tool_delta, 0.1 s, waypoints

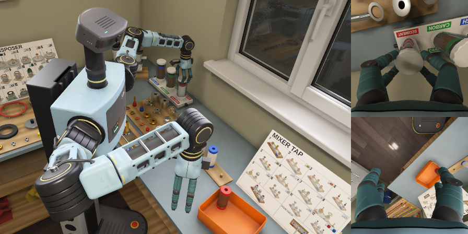R 79 659 512, 0 100 0, 17 0 98, 112, tips 19 -66 131, 19 66 131, -19 66 131, -19 -66 131. L 115 892 1466, 0 100 0, -41 0 91, 41, tips 19 29 130, 19 -29 131, -19 -29 131, -19 29 130. Base. Camera 1061, 5 63 78, 100 -8 0

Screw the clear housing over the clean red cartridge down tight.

R500499500500500500500 L500497498501501542485t499479493i501532487m501532487r501468487 B500500500
